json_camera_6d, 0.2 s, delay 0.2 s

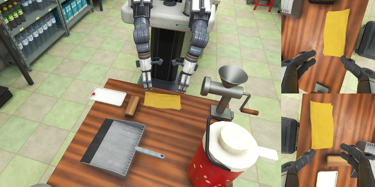R 42 -50 945, 16 83 53, -9 55 -83, 59, tips 0 -39 146, 12 37 147, -12 37 147. L 200 -37 933, -23 81 54, 8 -54 84, 59, tips 0 39 146, 12 -38 146, -12 -38 146. Camera 1526, 1 -67 -74
{"right": {"position": [0.042, -0.050, 0.945], "rotation": [0.984, -0.085, -0.156, -0.085, 0.547, -0.833], "gripper": 0.059, "thumb": [0.000, -0.039, 0.146], "index": [0.012, 0.037, 0.147], "middle": [-0.012, 0.037, 0.147]}, "left": {"position": [0.200, -0.037, 0.933], "rotation": [-0.971, -0.234, -0.056, 0.082, -0.538, 0.839], "gripper": 0.059, "thumb": [0.000, 0.039, 0.146], "index": [0.012, -0.038, 0.146], "middle": [-0.012, -0.038, 0.146]}}

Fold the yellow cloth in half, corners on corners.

{"done": true}
